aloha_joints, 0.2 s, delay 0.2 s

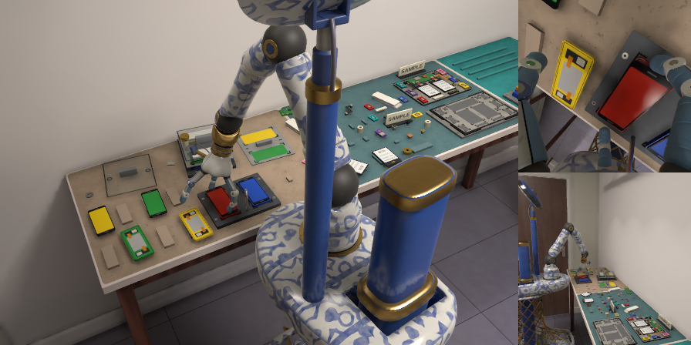R joints -3 25 11 128 35 29 80, 403 165 48, -2 36 -93, -16 -92 -35, 131, tips 0 -80 146, 60 30 145, -64 37 139. Torso joints 551. Base. Camera -597 614 1046, 65 -40 -64, -56 -83 -4
[-0.044, 0.436, 0.189, 2.228, 0.613, 0.508, 1.393, 0.93, 0.000, -0.080, 0.146, 0.060, 0.030, 0.145, -0.064, 0.037, 0.139, 0.551, 0.000, 0.000, 0.000]

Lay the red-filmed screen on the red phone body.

[-0.048, 0.452, 0.178, 2.202, 0.600, 0.532, 1.405, 0.92, 0.000, -0.080, 0.146, 0.059, 0.030, 0.145, -0.063, 0.037, 0.139, 0.551, 0.000, 0.000, 0.000]
